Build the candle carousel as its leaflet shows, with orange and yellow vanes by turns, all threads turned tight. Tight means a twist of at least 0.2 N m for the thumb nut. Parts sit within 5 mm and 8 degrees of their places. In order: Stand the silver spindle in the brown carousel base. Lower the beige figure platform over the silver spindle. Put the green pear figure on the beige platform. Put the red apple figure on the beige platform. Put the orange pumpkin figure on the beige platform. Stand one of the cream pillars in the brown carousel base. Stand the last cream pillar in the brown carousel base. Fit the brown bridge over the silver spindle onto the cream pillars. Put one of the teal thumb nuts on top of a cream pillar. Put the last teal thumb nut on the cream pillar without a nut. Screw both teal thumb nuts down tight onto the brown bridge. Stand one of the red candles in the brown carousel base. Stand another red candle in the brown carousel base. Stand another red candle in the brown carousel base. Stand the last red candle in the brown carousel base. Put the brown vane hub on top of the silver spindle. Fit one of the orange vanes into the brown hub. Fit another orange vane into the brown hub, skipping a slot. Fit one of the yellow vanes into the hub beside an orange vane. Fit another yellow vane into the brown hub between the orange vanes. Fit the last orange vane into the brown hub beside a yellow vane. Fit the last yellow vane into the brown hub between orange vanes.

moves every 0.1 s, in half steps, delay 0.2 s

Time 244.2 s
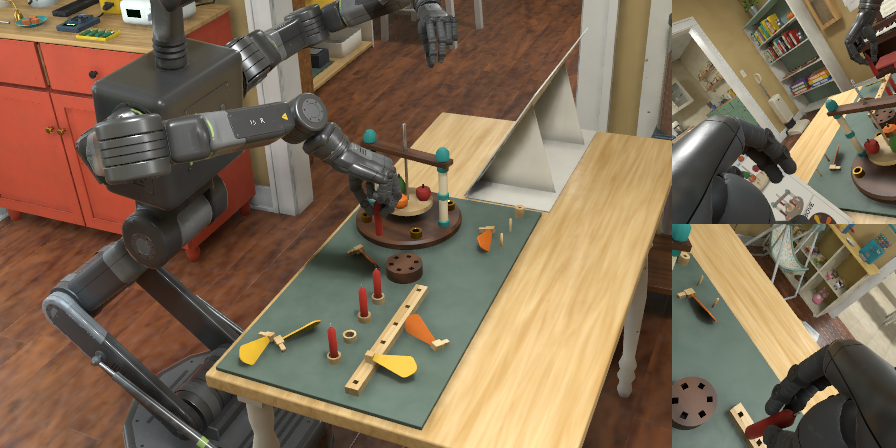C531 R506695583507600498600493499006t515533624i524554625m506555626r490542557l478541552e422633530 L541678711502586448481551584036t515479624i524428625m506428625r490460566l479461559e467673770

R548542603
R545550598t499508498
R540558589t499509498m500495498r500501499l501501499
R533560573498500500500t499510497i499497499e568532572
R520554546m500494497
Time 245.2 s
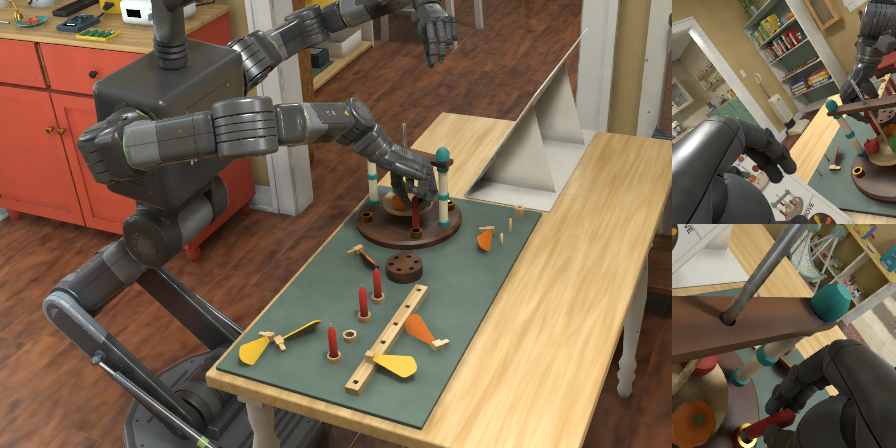C531 R523717618507600497600493499006t515534624i523554625m507555626r490543556l479542551e453643557 L541678710502586448481551584036t515479624i524428625m506428625r490460566l479461559e467673770

hold
hold
R496496497
hold
hold
hold
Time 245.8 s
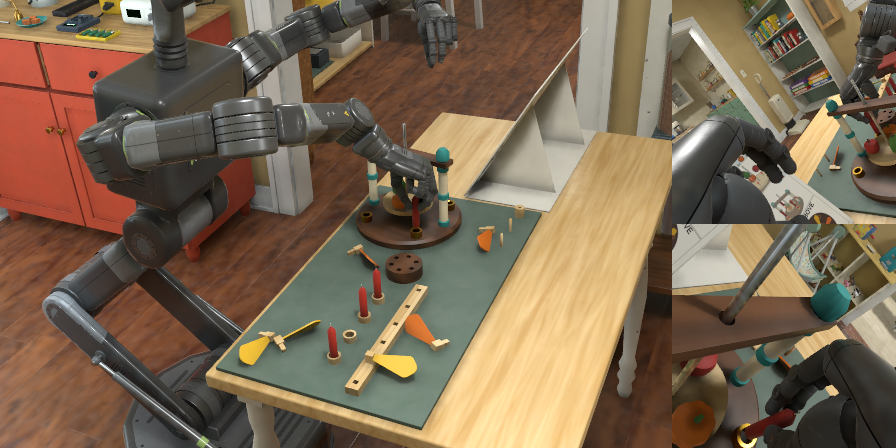C531 R523717617507600497600493499006t515534624i523554625m507555626r490543556l479542551e453643556 L541678710502586448481551584036t515479624i524428625m506428625r490460566l479461559e467673770

R498506498
R498514498
R498518498
R498516498
R498516498
R496516499
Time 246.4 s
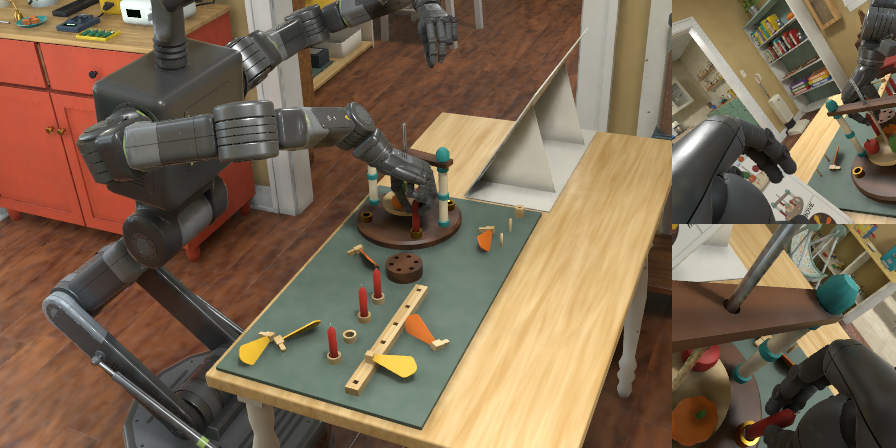C531 R523720617507600497600493498006t515534624i523554625m507555626r490543556l479542551e453645556 L541678710502586448481551584036t515479624i524428625m506428625r490460566l479461559e467673770

R496510499
hold
hold
Rt500505499i500499500m500497499
R498500498500502500500t500499500i500499500m500499500
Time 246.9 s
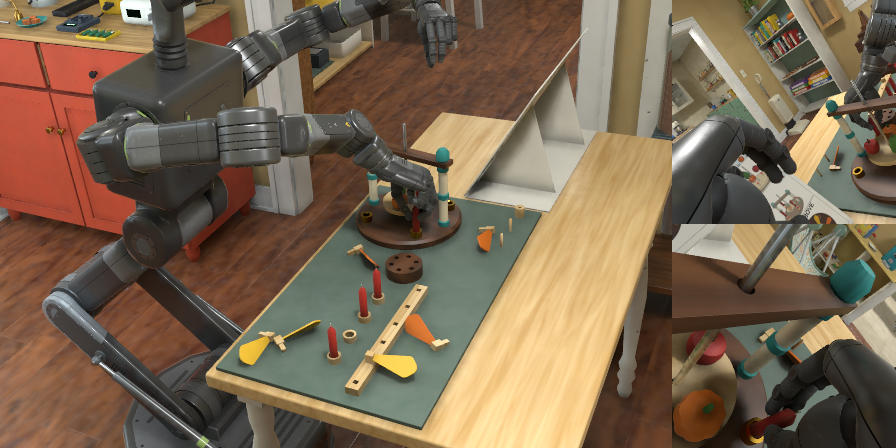C531 R523722617507600497600493499006t515534624i523554625m507555626r490543556l479542551e454647556 L541678710502586448481551584036t515479624i524428625m506428625r490460566l479461559e467673770

Ri500501500m500501500
R498500500500500500500t500499500i500502500m500502500
Rt500499500i500503500m500503500
Rt500497500i500503500m500503500
Rt500495500i500508500m500508500r500499502l500499501
R498494498t500497500r500497504l501497503
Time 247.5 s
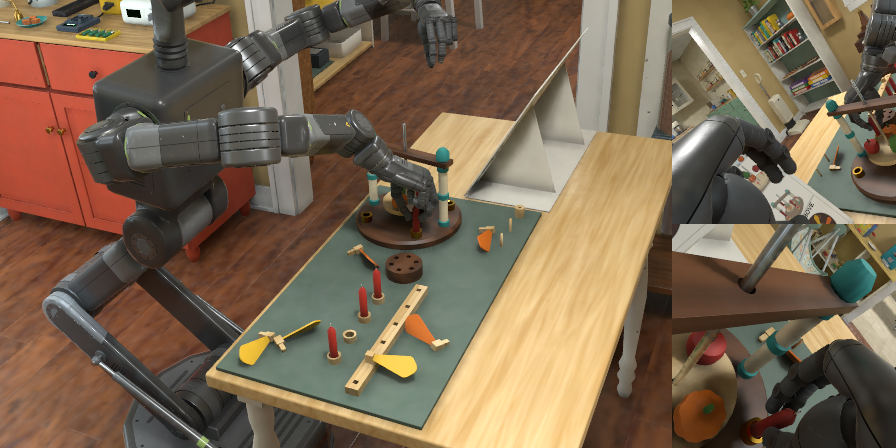C531 R523723617507600497600493498011t515531624i524557625m507558626r490543556l479542551e454647556 L541678710502586448481551584036t515479624i524428625m506428625r490460566l479461559e467673770

R496480499t500499500m500504500r500498506l501498505e497480506
R494460499i500503500m500502499r500499504l500499503
R492446499t500497500i500504500m500504499l500500502
R489442492i500504500r500500502l500500502
R479448470t500498500r500500502l501499502
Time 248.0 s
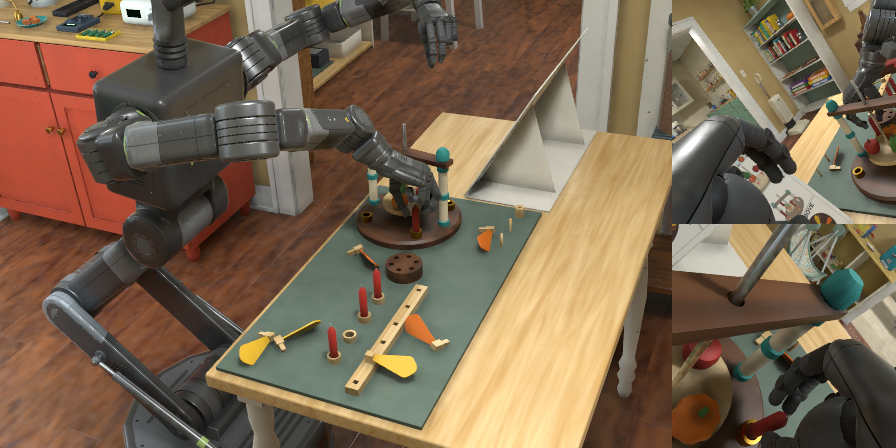C531 R522718617507600497600493498022t515528624i524565625m507565625r490540562l479539556e452642556 L541678710502586448481551584036t515479624i524428625m506428625r490460566l479461559e467673770

R468460443r500500502l500500502e454472451
R455470414r500500502l500500502e437476433
R446476396502500500500r500500502e422486420
R444484390e410496416
R444490390e407504423
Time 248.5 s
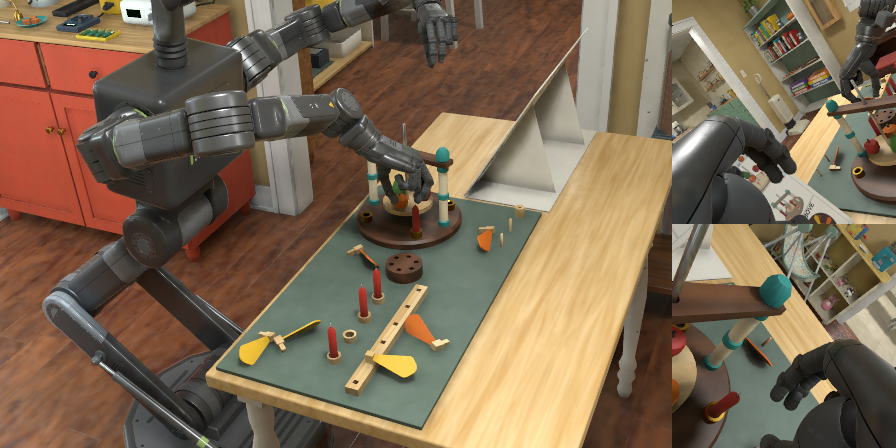C531 R515707603507600497600493498028t515525624i524568625m507569625r490540565l478539559e438636541 L541678710502586448481551584036t515479624i524428625m506428625r490460566l479461559e467673770

R444492388502500502500e401510430
R446492388e396512437
R446494388502500500500e392518445
R444496388e391526453
R444500390502500500500e395530464
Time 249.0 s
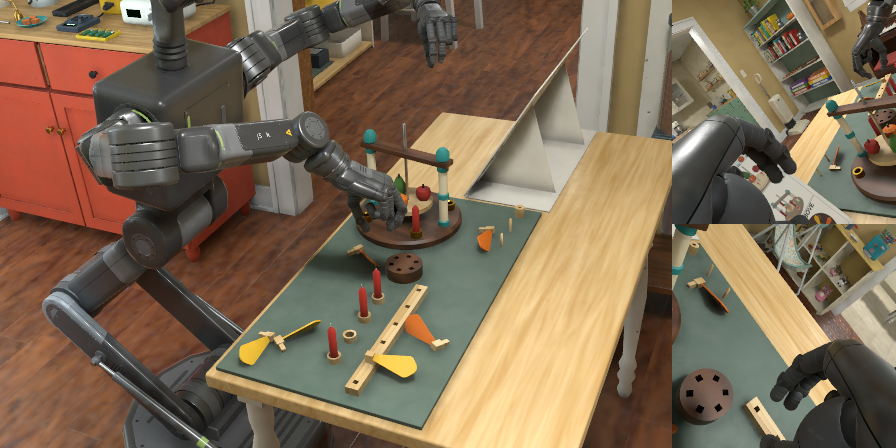C531 R500704573507600499600493498028t515525624i524568625m507569625r490540566l479539559e410639523 L541678710502586448481551584036t515479624i524428625m506428625r490460566l479461559e467673770

R444504388e397534472
R448512388e404538480
R449524393502500500500e413546486
R457536406
R467548427e454548493
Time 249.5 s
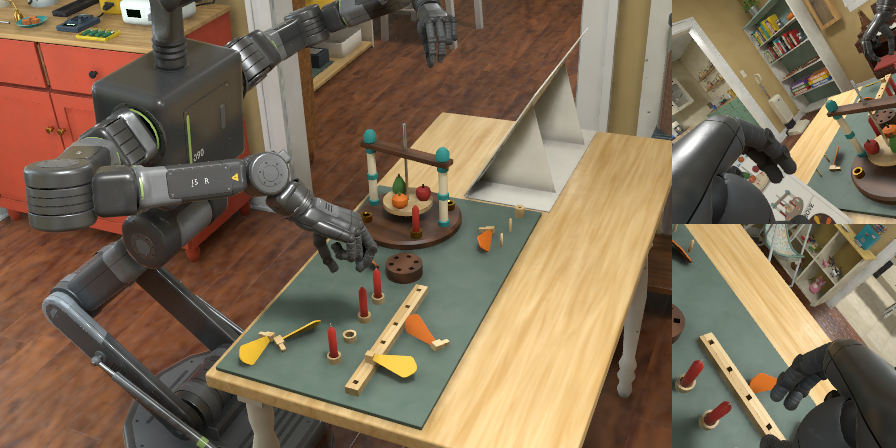C531 R486706544507600500600493498028t515525624i524568625m507569625r490540566l479539559e383649515 L541678711502586448481551584036t515479624i524428625m506428625r490460566l479461559e467673770

R480552454
R494542480
R499522496
R500506498
hold
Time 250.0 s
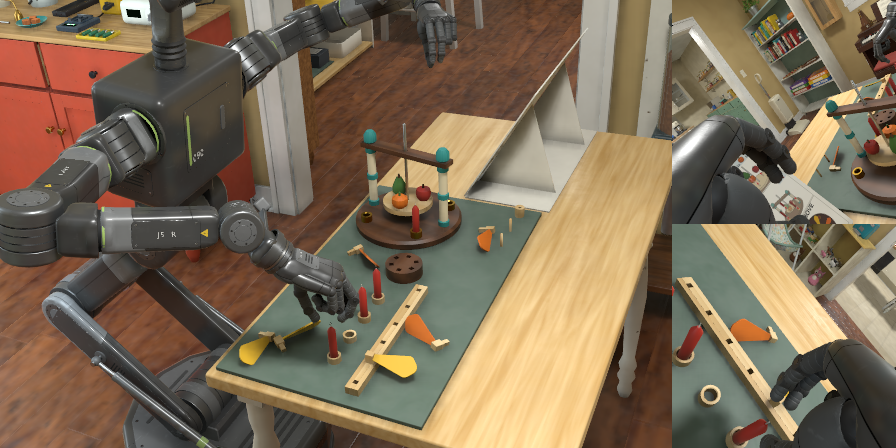C531 R480718530507600501600493498028t515525624i524568625m507569625r490540566l479539560e377657514 L541678710502586448481551584036t515479624i524428625m506428625r490460566l479461559e467673770

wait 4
R500500500
hold
R500500500
R500498500
hold
R500508500
R500526500
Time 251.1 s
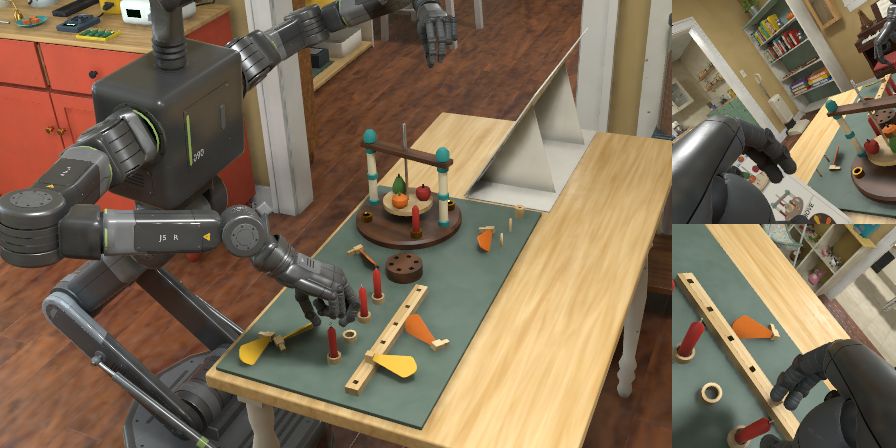C531 R481718530507600501600493498028t515525624i524568625m507569625r490540566l479539559e377657514 L541678710502586448481551584036t515479624i524428625m506428625r490460566l479461559e467673770

R502540500t500505500i500496500m500496500
R502544500
R502532500t500505500i500496500m500496500
R500516500t500504500i500496500m500496500
Rt500504500i500496500m500496500
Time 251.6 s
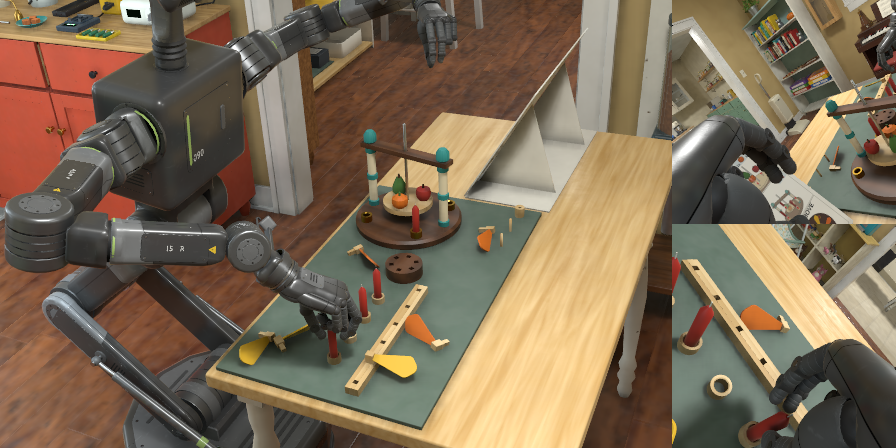C531 R481727531507600501600493498021t515530624i524565625m507565625r490540566l479539560e380659514 L541678710502586448481551584036t515479624i524428625m506428625r490460566l479461559e467673770

Rt500504500i500495500m500496500
R498498498t500504500i500495500m500496500
Rt500504500i500495500m500496500
Rt500501500i500495500m500498500
Rt500499500i500495500m500501500
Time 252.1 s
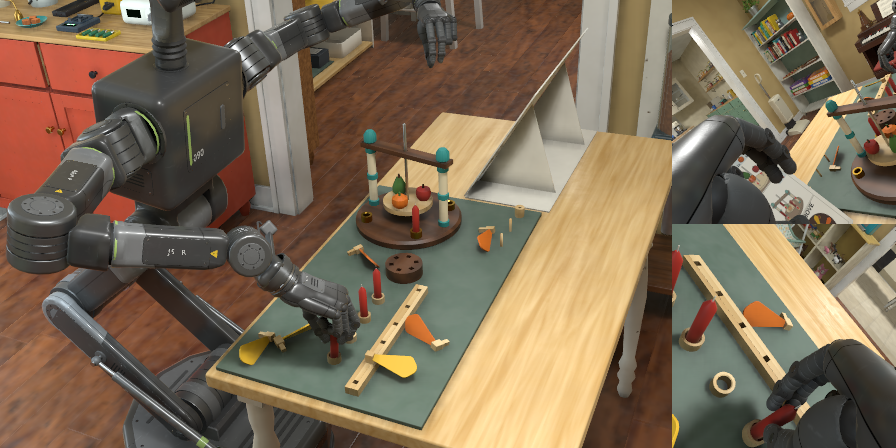C531 R481728531507600501600493498009t515535625i524558625m507559625r490540566l479539560e380659514 L541678710502586448481551584036t515479624i524428625m506428625r490460566l479461559e467673770

Rt500505498i499499499m499498499
Rt501511497i499498499m499496499r500500498l500501498
Rt501510497i499499499r500500497l501500497
Rt501508498i499497499r500500497l501501497
Rm500496498r500500497l501501498
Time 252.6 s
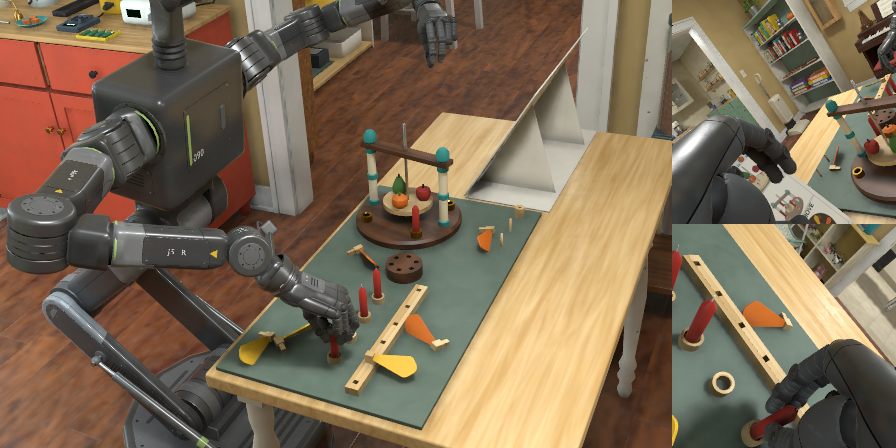C531 R481728531507600501600493498006t515537624i524557626m506559626r490540564l479539558e380659514 L541678710502586448481551584036t515479624i524428625m506428625r490460566l479461559e467673770

Rr500500497l500500498
R498488500r500500497l500500498
R498470500t500507498r500500497l500500498
R498456500l500501498
R500454500r500501498l500501498e494484501
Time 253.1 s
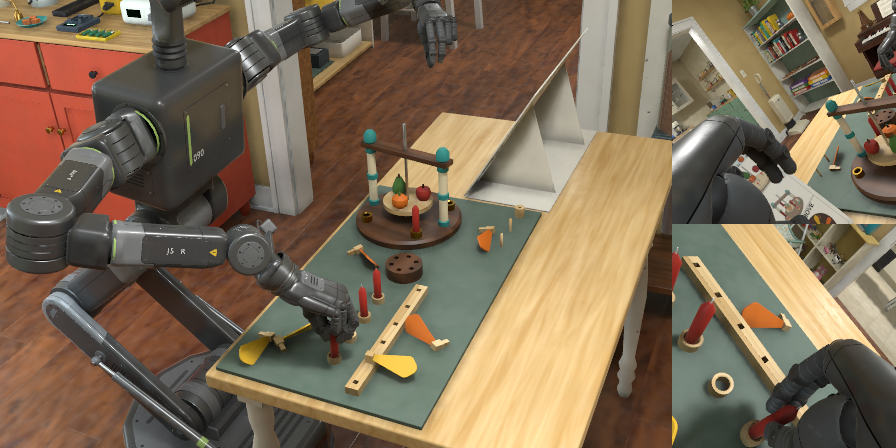C531 R481725531507600501600493498006t515536624i523556626m506559625r490540560l479540554e379659514 L541678710502586448481551584036t515479624i524428625m506428625r490460566l479461559e467673770

R500466500i500496498l500501498e498486500
R500482500t500508497m500496498r500501498e500494502
Rl500501499e500500500
Rr499501499
hold
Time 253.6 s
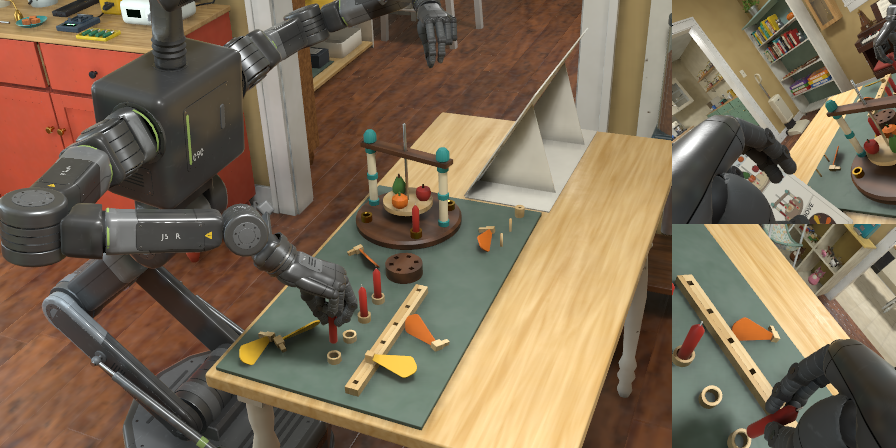C531 R481718531507600501600493498006t515536624i524556625m506559625r490541557l478541552e378656514 L541678710502586448481551584036t515479624i524428625m506428625r490460566l479461559e467673770

R500498508t500509498m500495498r500501499
R503498527r500501499
R508494552i499496499
R511492580t500509497
R516490601502500502500e556476505
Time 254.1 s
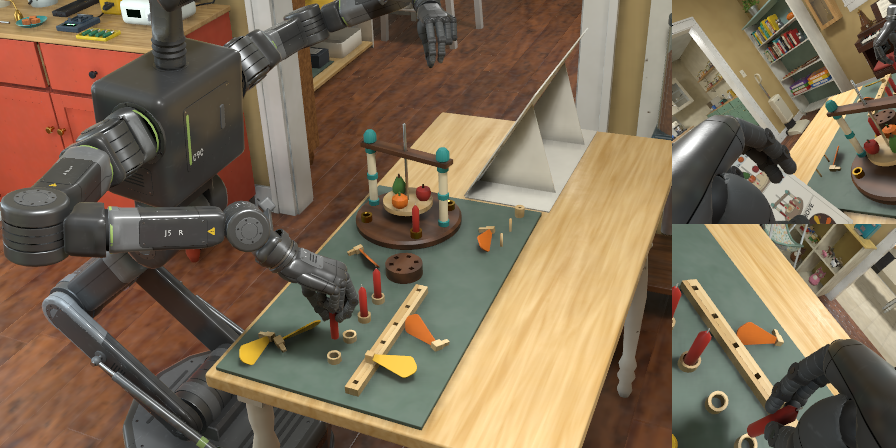C531 R482718536507600501600493498006t515537624i524556625m506559625r490543556l478542551e380656514 L541678710502586448481551584036t515479624i524428625m506428625r490460566l479461559e467673770

R518490611e568470505
R519488616e581472511
R518488619e592478518
R518490617502498502500e601476527
R519488616e603474536
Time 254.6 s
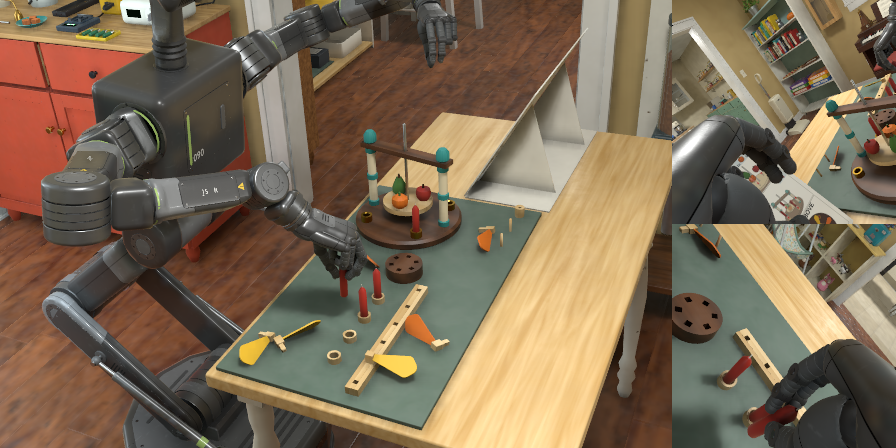C531 R487715566506600501600494498006t515537624i524556625m506559625r490543556l478542551e400649517 L541678711502586448481551584036t515479624i524428625m506428625r490460566l479461559e467673770

R516488617502500502500e606476544
R516488619e609478557
R518490619502500500500e607482567
R518490617502500500500e602486574
R517492615e596490583
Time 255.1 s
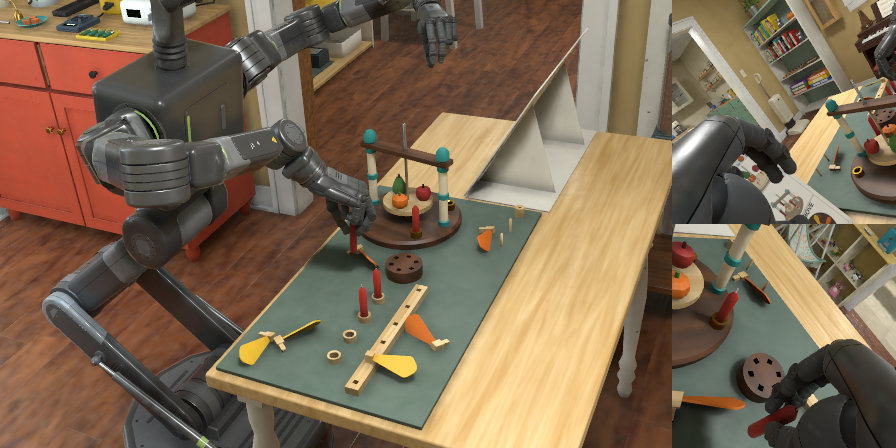C531 R491713595504600502600496498006t515537624i524556625m506559625r490543556l478542551e423644526 L541678710502586448481551584036t515479624i524428625m506428625r490460566l479461559e467673770

R516494617502500500500e590492592
R515502613e580496595
R515510603
R512516578
R505522550502500500500
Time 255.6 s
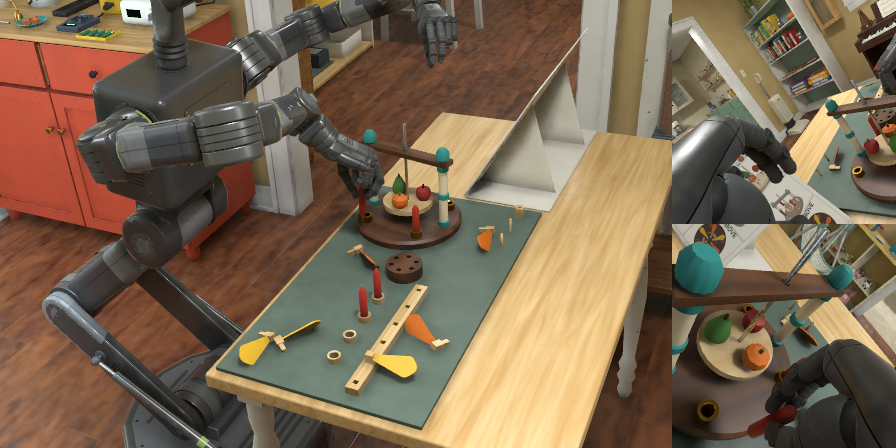C531 R497713629503600503600497498006t515537624i524556625m506559625r490543556l478542551e451642554 L541678711502586448481551584036t515479624i524428625m506428625r490460566l479461559e467673770

R502520523
R499510506
hold
hold
hold
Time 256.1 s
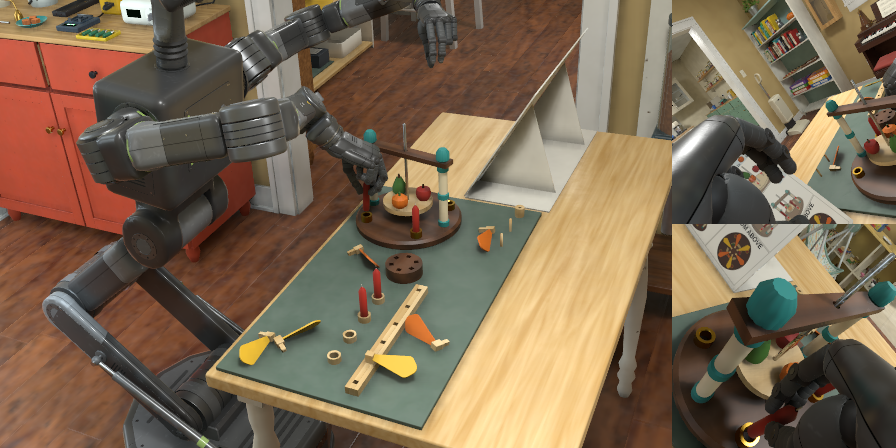C531 R498717636503600504600497498006t515537624i524556625m506559625r490543556l478542551e455645560 L541678710502586448481551584036t515479624i524428625m506428625r490460566l479461559e467673770

R496504499498500498500
R496510499497500495500
R496516499
R496518499498500498500
R496518499e506508509
R498518500e506504511
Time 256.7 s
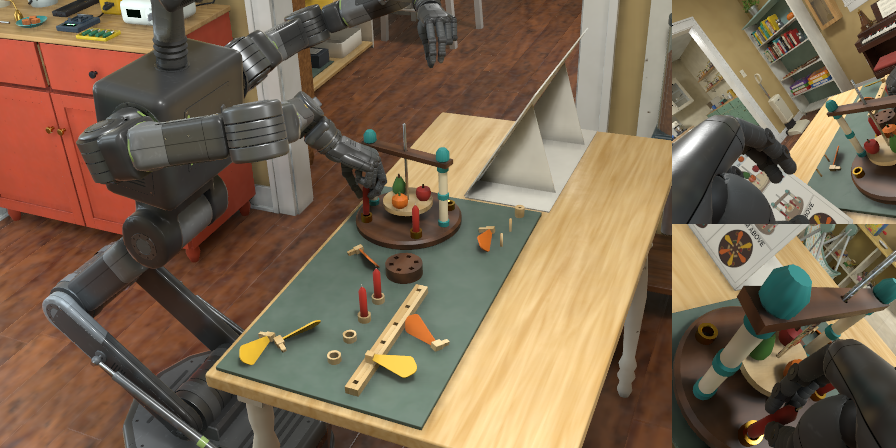C531 R498720636505600502600495498006t515537624i524556625m506559625r490543556l478542551e457647561 L541678711502586448481551584036t515479624i524428625m506428625r490460566l479461559e467673770

Re504504509
hold
hold
hold
hold
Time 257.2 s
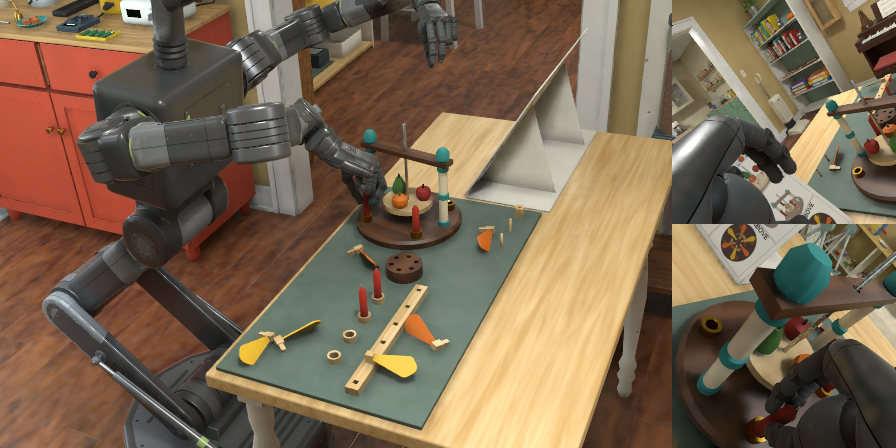C531 R498723636505600502600495498006t515537624i524556625m506559625r490543556l478542551e457648562 L541678710502586448481551584036t515479624i524428625m506428625r490460566l479461559e467673770

hold
hold
R496498497
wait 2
R498498500
Rt500507498i499497499m500496498
Rt500502500i500499500m500499500
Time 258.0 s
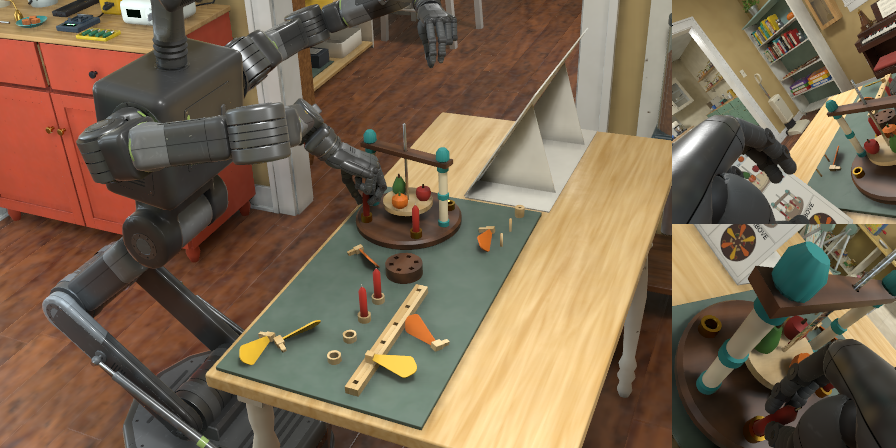C531 R497723636505600502600495498006t515537624i524556625m506559625r490543556l478542551e457648562 L541678710502586448481551584036t515479624i524428625m506428625r490460566l479461559e467673770

Rt500499500i500501500m500501500
Rt500499500i500501500m500501500
Rt500499500i500502500m500502500
Rt500498500i500503500m500503500
Rt500495500i500507500m500506500r500499501l500499501
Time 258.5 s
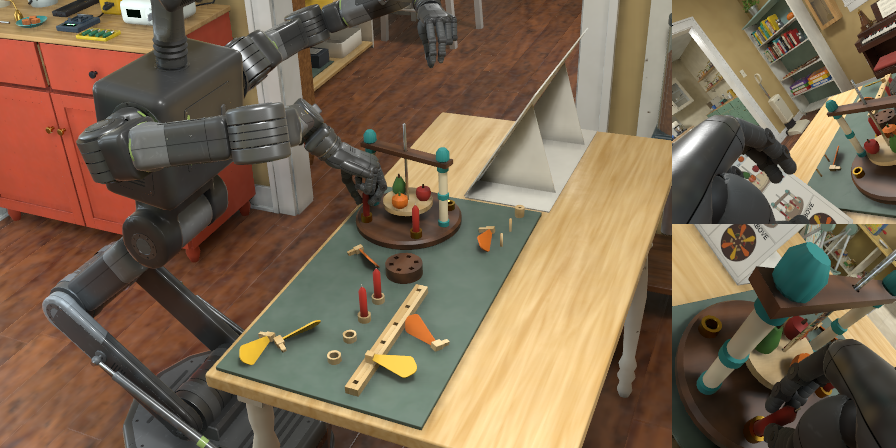C531 R497723636505600502600495498009t515535625i524557625m506560625r490543556l478542551e457648562 L541678710502586448481551584036t515479624i524428625m506428625r490460566l479461559e467673770

Rm500504500r500497503l500500503
R498494500t500496500m500501500r500498506l500499504 L497498495t500497500i500502500m500503500
R498480500l501497504 L496498477t500496500m500502500
R496462497r500500503l501498504 L496498455502500500500t501483496i499508498m500508497r500500498l500500498
R495448495r500500502l501499503 L494498424504502499500t500499500i500501500m500501500r499500500l500500501
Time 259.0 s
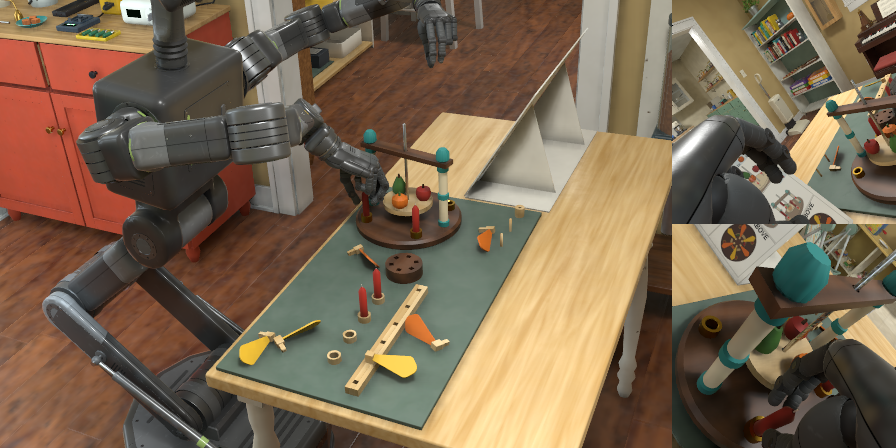C531 R497722636505600502600495498020t515529625i524564625m506565625r490540561l478541555e457647562 L541678710502586448481551584033t515477624i524429625m506429625r490460566l479461559e467673770

R492440488500498498500r500500502 L493498397506502499500t501488497i499506499m500506498r500500499l500500499
R486438469503494494500r500500502l500500502e466464465 L492498380508502500500t500507502i500498501m500498502r500500501l500500501
R477436449506490491500r500500502e446464433 L492498372509504498500
R469438429509484485500r500500502e424478408 L490500368509504498500t499508502
R465442418510480481500 L488502369511504496500
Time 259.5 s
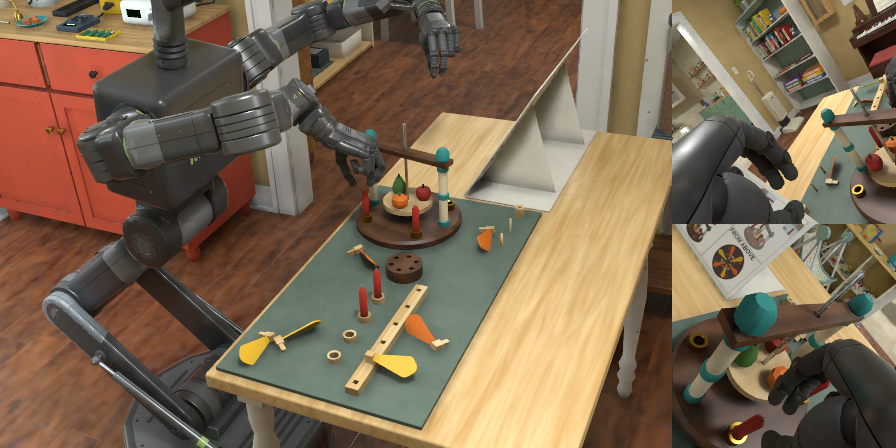C531 R496709634507600503600493500020t515529625i524564625m506564625r490540564l479539558e452640557 L540678689501588452482547586017t516467623i523435624m506434624r490460565l479461559e473668768

R462446411510478480500 L484506369513504496500e558444450
R464450412510476478500 L481508372513504496500e560442442
R464454412511476476500 L477510375513506496500e560440432
R464456412511476476500 L471518376513506498500e557442423
R462456409509478475500 L466522378513506498500e553442416
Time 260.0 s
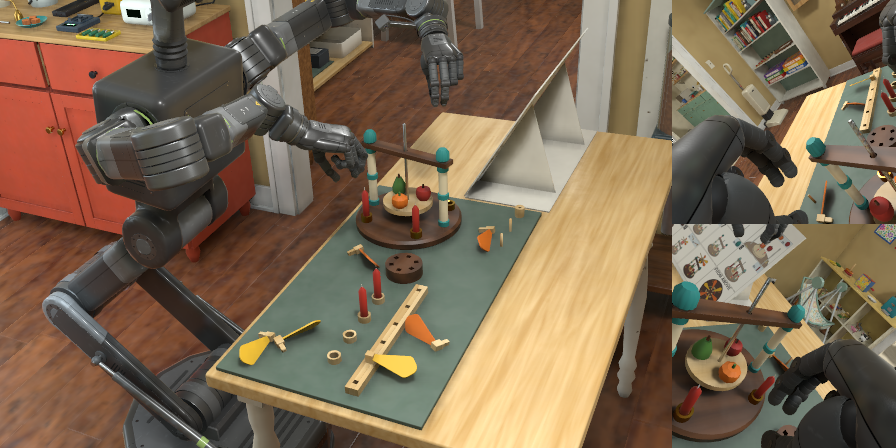C531 R487693610524596515594473519020t515529625i524564625m506564625r490540566l478539559e416642524 L537681652501593463487537592028t515474625i523432625m506431626r490460566l479461559e492651752

R462456409506480477500 L462526381513506498500e548444405
R465458414506482481500 L457530384513506498500e543444394
R470462423505486485500 L455534386513504496500
R477468441502492488500 L450538389513504496500
R483478462501494492500 L445542394513506498500e517456377
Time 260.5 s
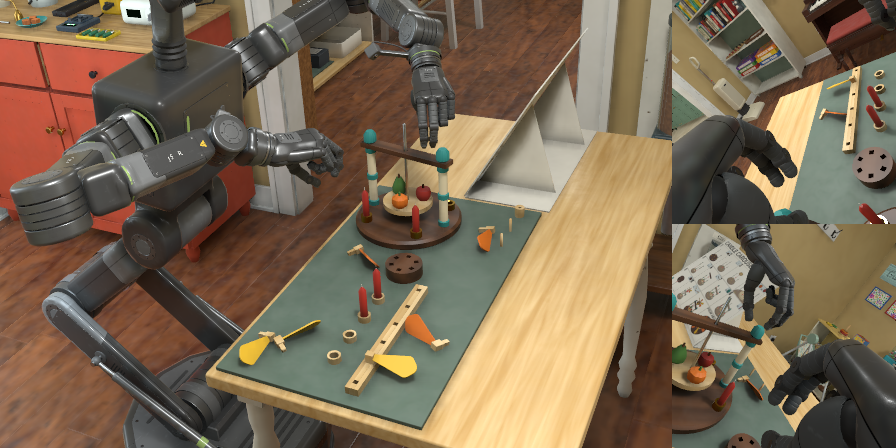C531 R479683589538588527583454532020t515529625i524564625m506564625r490540566l478539559e383650515 L528687623500597474493526596028t515474625i523432625m506431626r490460566l479461559e503639731

R491488482 L442548397511506498500e509462369
L444550400511504498500e499468367
L444552400510504500500e490478362
L443554402508504500500
L449558413506504499500
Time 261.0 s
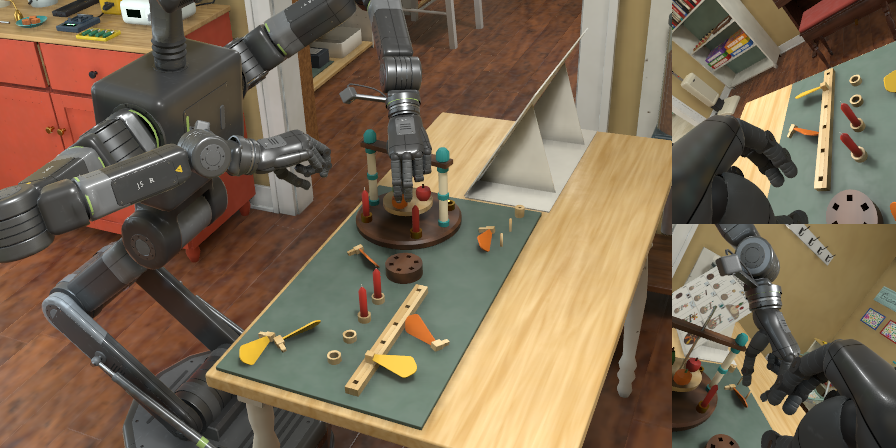C531 R476678580542585530578449535020t515529625i524564625m506564625r490540566l478539559e371654516 L513701592500599487498513599028t515474625i523432625m506431626r490460566l479461559e506627690

L455556424504502499500e492530405
L471550448502502498500e498536435
L483538470e501530462
L494520489e503520482
Le501508494
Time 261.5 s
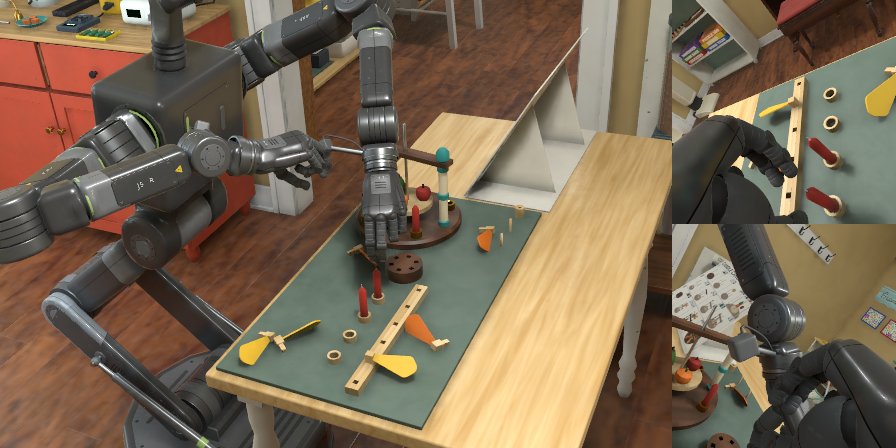C531 R476678580542585530579449535020t515529625i524564625m506564625r490540566l478539559e371654516 L502716572500600493502507600028t515474625i523432625m506431626r490460566l479461559e505633668

hold
hold
hold
hold
R501498504 L501498506
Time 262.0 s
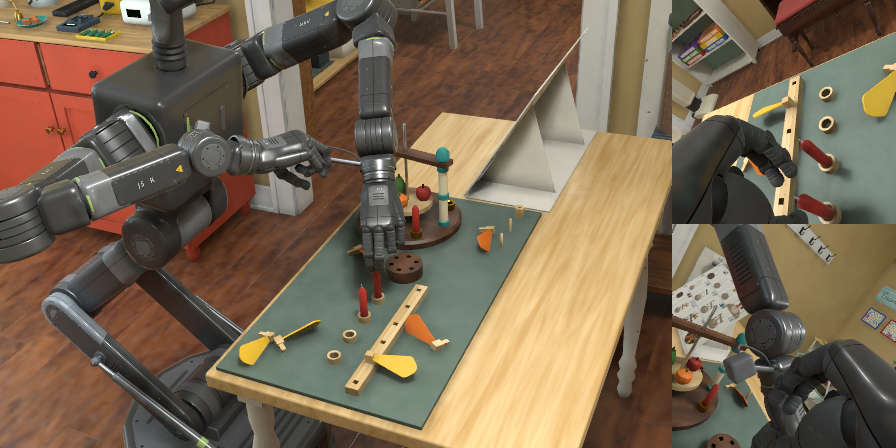C531 R476678580542585530579449535020t515529625i524564625m506564625r490540566l478539559e371654516 L501718571500600492502508600028t515474625i523432625m506431626r490460566l479461559e505634667

R501500506
hold
hold
hold
L500516502
L500534500t500495500i500502500m500503500e511530494
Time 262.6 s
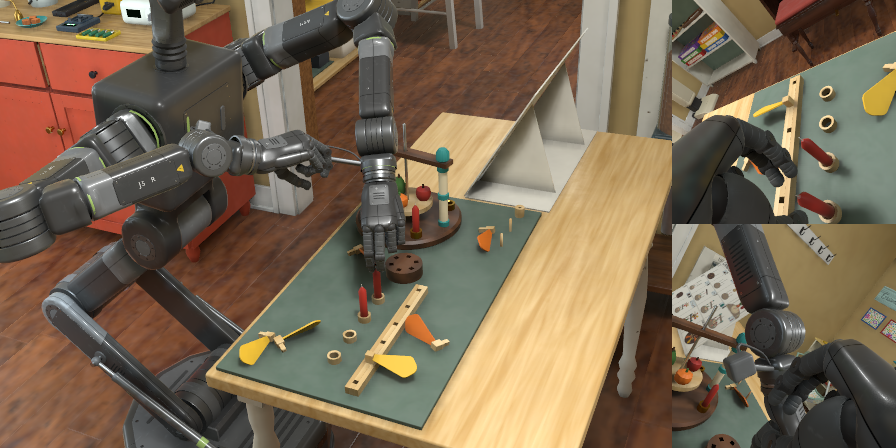C531 R476678580542585530579449535020t515529625i524564625m506564625r490540566l478539559e371654516 L501718571500600492502508600028t515474625i523432625m506431626r490460566l479461559e505634668

L500544500t500493500i500504500m500506500e514542490
Re500506498 L500536498i500504500e511536494
L498524502t500495500i500504500m500506500e509526498
Re498492502 Lt500495500i500504500m500506500e507514503
L497502504t500495500i500504500m500506500
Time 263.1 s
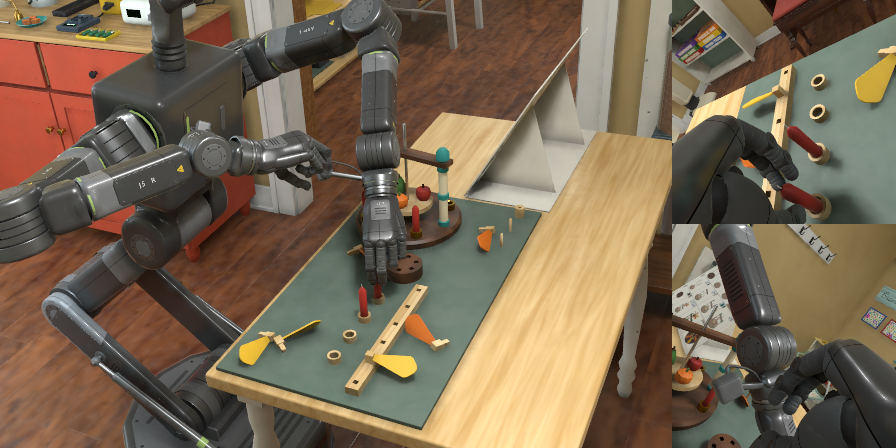C531 R476678580542585530579449535020t515529625i524564625m506564625r490540566l478539559e371655515 L502727571500600492502508600017t515468625i523435625m506437626r490460566l479461559e507642666

Lt500495500i500505500m500506500e504508503
Lt500499499i500505500m500506499e507516505
Lt500496499i500501500m500502499
Lt501491497i500501499m500502498r500500498l500500499e505512505
Lt501487496i499502499m500503498r500500497l501500497
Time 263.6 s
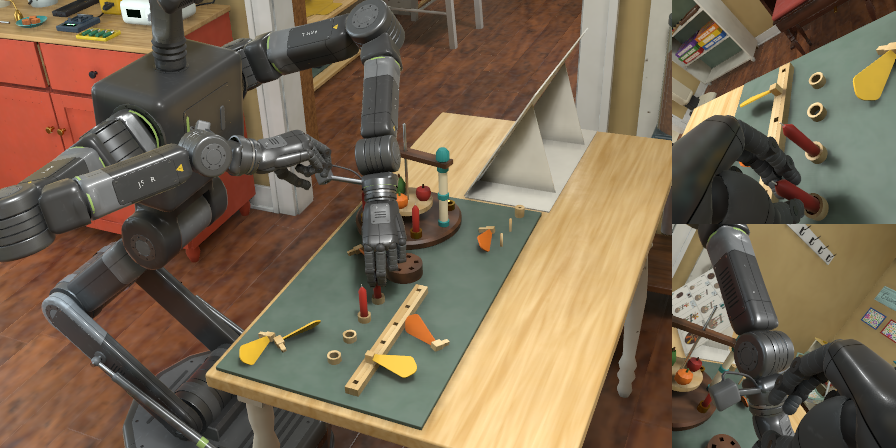C531 R476678580542585530579449535020t515529625i524564625m506564625r490540566l478539559e371654516 L501727571500600492502508600008t515465625i524441626m506445626r490460566l479461559e509645668

Li499504498r500500497e507518505
Li499506498m500505498r500500497l501499497
Lt500491497r500500497e507520505
Lr500500497l500500498
Lm499505498r500500497l500500498e505516505
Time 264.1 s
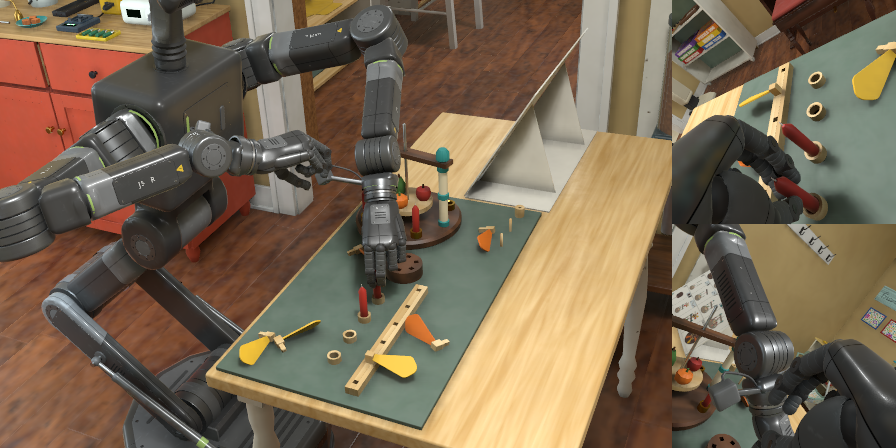C531 R476678580542585530579449535020t515529625i524564625m506564625r490540566l478539559e371654516 L501727571500600492502508600005t516462624i524439625m507444625r490460563l479461556e510648669

L500494502
L500478502r500499497l500499498e506512511
L500460502
L499454504
L497456504500500500500i499506498m500502499r499499499l500499499
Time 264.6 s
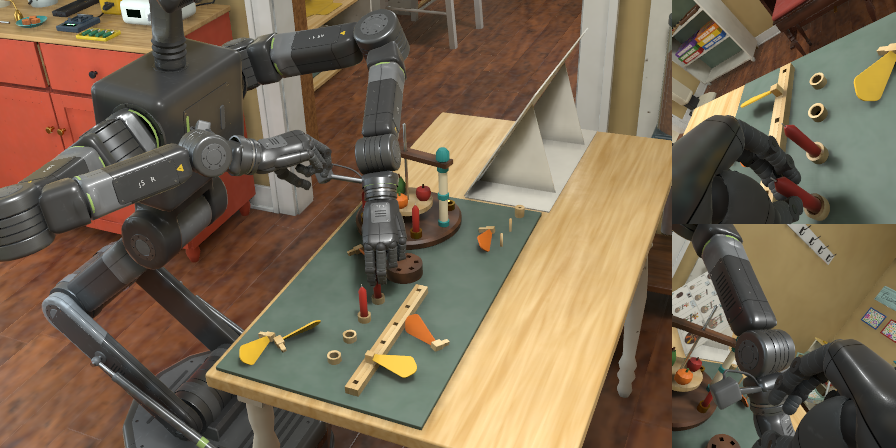C531 R476678580542585530579449535020t515529625i524564625m506564625r490540566l478539559e371654516 L502725571500600492501508600005t515462624i524439625m506446625r490459558l479460553e512651672

L498472502
hold
Lr500499499
hold
L501496506
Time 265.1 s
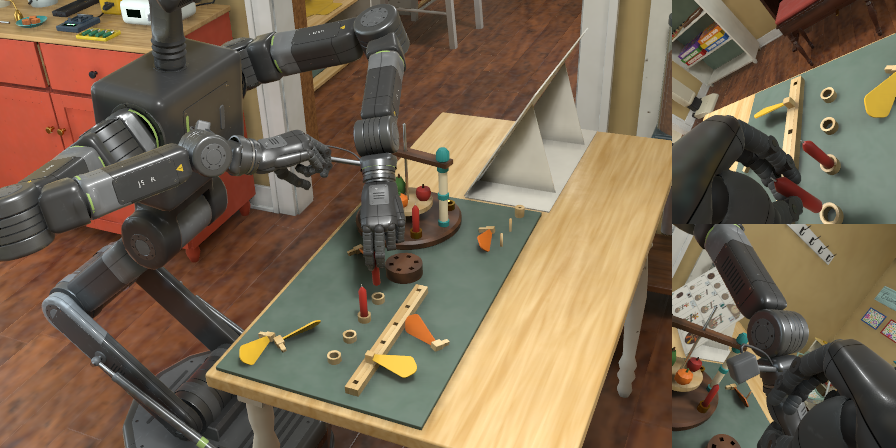C531 R476678580542585530579449535020t515529625i524564625m506564625r490540566l478539559e371654516 L501718571500600492501508600005t515462624i524440625m506445625r490458557l478458551e512648673

L507486518
L516472534
L530454555
L539440573e509482581
L547428584500500502500e505480591
